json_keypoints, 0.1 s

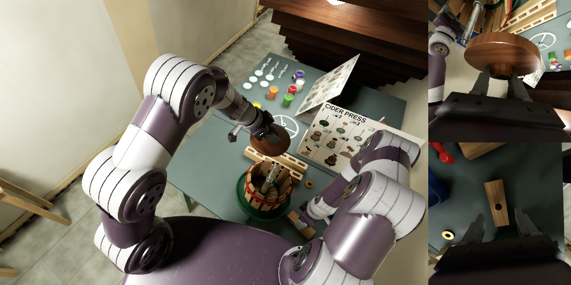R 301 -311 73, -1 0 -100, -79 61 1, 64. L 475 -106 389, 24 -63 -74, 93 36 -1, 40. Base. Camera 13 12 967, 55 11 -82, 19 -98 0
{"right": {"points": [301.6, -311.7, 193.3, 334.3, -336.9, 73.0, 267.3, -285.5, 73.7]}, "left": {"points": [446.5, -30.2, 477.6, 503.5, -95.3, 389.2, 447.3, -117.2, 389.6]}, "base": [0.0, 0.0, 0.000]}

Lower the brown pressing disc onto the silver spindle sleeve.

{"right": {"points": [301.8, -311.9, 193.3, 334.5, -337.0, 72.9, 267.4, -285.7, 73.6]}, "left": {"points": [435.6, -34.9, 477.6, 488.3, -101.6, 389.2, 441.2, -120.0, 389.5]}, "base": [0.1, -0.1, 0.001]}
